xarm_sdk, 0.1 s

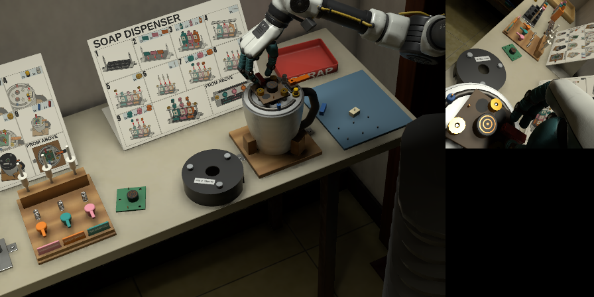R 483 -376 1010, -1 -1 -100, 81 59 -1, 22, tips 14 28 124, 24 65 125, 6 65 125, -10 40 66, -21 39 59. Base. Camera 206 1011 2150, 19 -69 -70, -98 -20 -7
arm.set_servo_cartesian([482.7, -375.9, 1010.4, -179.4, 0.1, 126.2])
arm.set_gripper_position(194)
arm.move_thumb(14.4, 28.3, 123.8)
arm.move_index(23.7, 65.2, 125.0)
arm.move_middle(5.8, 65.3, 125.0)
arm.move_ring(-9.9, 40.4, 65.6)
arm.move_little(-21.1, 39.5, 59.3)
base.move(0.0, 0.0, 0.0)

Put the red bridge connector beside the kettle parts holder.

arm.set_servo_cartesian([483.0, -375.7, 1002.7, -179.4, 0.1, 126.2])
arm.set_gripper_position(195)
arm.move_thumb(14.6, 28.1, 123.8)
arm.move_ring(-9.9, 40.4, 65.8)
arm.move_little(-20.9, 39.5, 59.3)
